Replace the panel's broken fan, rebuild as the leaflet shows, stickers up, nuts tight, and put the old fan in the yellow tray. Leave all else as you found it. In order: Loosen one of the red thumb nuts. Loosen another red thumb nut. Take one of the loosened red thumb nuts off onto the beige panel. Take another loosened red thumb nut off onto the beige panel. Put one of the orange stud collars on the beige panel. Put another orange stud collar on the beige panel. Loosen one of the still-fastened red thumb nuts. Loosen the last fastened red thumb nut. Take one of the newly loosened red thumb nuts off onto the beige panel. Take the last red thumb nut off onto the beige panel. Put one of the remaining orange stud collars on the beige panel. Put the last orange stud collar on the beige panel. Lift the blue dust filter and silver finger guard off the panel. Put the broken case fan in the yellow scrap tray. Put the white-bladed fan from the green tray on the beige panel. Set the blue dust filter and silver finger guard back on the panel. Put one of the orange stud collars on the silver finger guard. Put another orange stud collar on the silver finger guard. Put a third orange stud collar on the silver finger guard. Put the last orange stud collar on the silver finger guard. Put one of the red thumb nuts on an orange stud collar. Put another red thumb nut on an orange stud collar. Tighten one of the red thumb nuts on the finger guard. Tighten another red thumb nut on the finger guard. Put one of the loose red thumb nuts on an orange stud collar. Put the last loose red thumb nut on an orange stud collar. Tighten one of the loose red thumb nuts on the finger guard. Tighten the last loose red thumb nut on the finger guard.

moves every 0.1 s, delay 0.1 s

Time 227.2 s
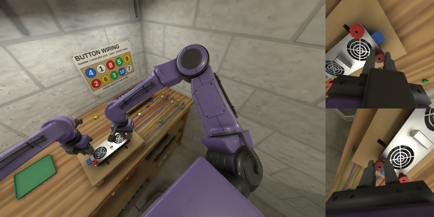C547 R453637327500600500400500508023e524537332 L409637306500600500400500509023e384574227

R501501500500546500500 L500500500500545500500
L500500500500524500500
R501500500
hold
hold
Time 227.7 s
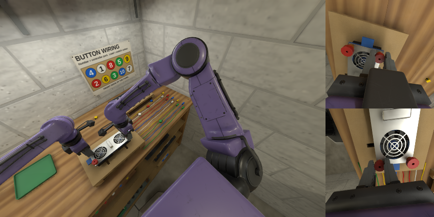C547 R454637327500600500422500563024e521532327 L409638306500600500422500563024e384578227

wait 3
L501500501
hold
hold
R501500500500501500512 L501500501500501500512
hold
R500500500500500500500
